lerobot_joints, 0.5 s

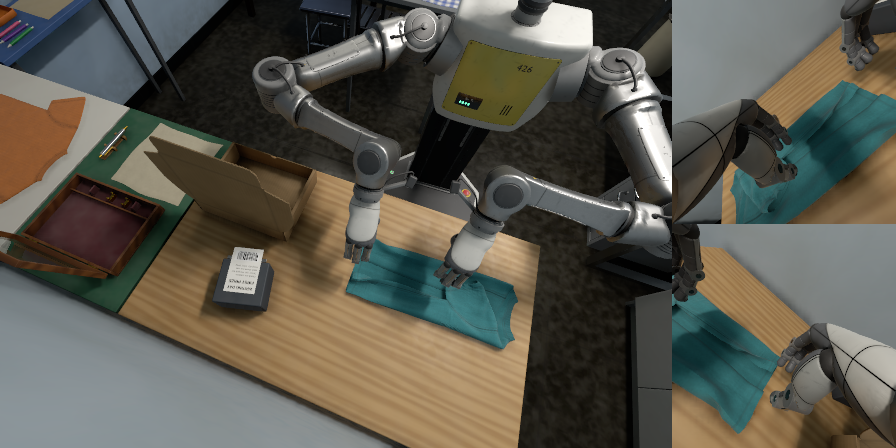R joints 62 65 -60 129 49 -79 73, 615 -203 102, 0 0 -100, 100 9 0, 39, tips 14 23 134, 25 79 136, 7 78 135, -11 79 131. L joints 79 41 -75 122 49 -87 90, 601 1 103, 0 0 -100, -99 15 0, 30, tips 15 -28 134, 25 -74 136, 7 -74 135, -11 -74 131. Torso joints 581. Base. Camera 902 -184 812, -41 -13 -90, -33 95 1
{"right_j1.pos": 62.0, "right_j2.pos": 65.4, "right_j3.pos": -60.3, "right_j4.pos": 129.2, "right_j5.pos": 49.4, "right_j6.pos": -79.0, "right_j7.pos": 73.5, "right_grip.pos": 37, "right_thumb_x.pos": 14.1, "right_thumb_y.pos": 23.4, "right_thumb_z.pos": 134.2, "right_index_x.pos": 24.9, "right_index_y.pos": 78.6, "right_index_z.pos": 135.6, "right_middle_x.pos": 6.6, "right_middle_y.pos": 78.3, "right_middle_z.pos": 135.3, "right_ring_x.pos": -11.3, "right_ring_y.pos": 79.2, "right_ring_z.pos": 131.5, "left_j1.pos": 79.5, "left_j2.pos": 40.9, "left_j3.pos": -74.6, "left_j4.pos": 122.4, "left_j5.pos": 48.6, "left_j6.pos": -87.2, "left_j7.pos": 90.1, "left_grip.pos": 29, "left_thumb_x.pos": 14.8, "left_thumb_y.pos": -27.8, "left_thumb_z.pos": 134.4, "left_index_x.pos": 24.8, "left_index_y.pos": -73.9, "left_index_z.pos": 135.8, "left_middle_x.pos": 6.6, "left_middle_y.pos": -73.6, "left_middle_z.pos": 135.3, "left_ring_x.pos": -11.4, "left_ring_y.pos": -74.3, "left_ring_z.pos": 131.4, "t1.pos": 580.7, "forward.pos": 0.0, "left.pos": 0.0, "turn_left.pos": 0.0}

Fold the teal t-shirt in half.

{"right_j1.pos": 60.7, "right_j2.pos": 68.3, "right_j3.pos": -59.3, "right_j4.pos": 129.7, "right_j5.pos": 53.4, "right_j6.pos": -70.4, "right_j7.pos": 61.3, "right_grip.pos": 37, "right_thumb_x.pos": 14.3, "right_thumb_y.pos": 23.9, "right_thumb_z.pos": 134.3, "right_index_x.pos": 24.9, "right_index_y.pos": 77.6, "right_index_z.pos": 135.6, "right_middle_x.pos": 6.6, "right_middle_y.pos": 78.3, "right_middle_z.pos": 135.3, "right_ring_x.pos": -11.4, "right_ring_y.pos": 78.2, "right_ring_z.pos": 131.5, "left_j1.pos": 79.0, "left_j2.pos": 42.0, "left_j3.pos": -74.0, "left_j4.pos": 119.6, "left_j5.pos": 49.5, "left_j6.pos": -79.0, "left_j7.pos": 79.5, "left_grip.pos": 30, "left_thumb_x.pos": 15.1, "left_thumb_y.pos": -27.5, "left_thumb_z.pos": 134.4, "left_index_x.pos": 24.8, "left_index_y.pos": -74.0, "left_index_z.pos": 135.8, "left_middle_x.pos": 6.6, "left_middle_y.pos": -74.4, "left_middle_z.pos": 135.3, "left_ring_x.pos": -11.4, "left_ring_y.pos": -75.3, "left_ring_z.pos": 131.4, "t1.pos": 580.7, "forward.pos": -0.1, "left.pos": 0.0, "turn_left.pos": 0.0}
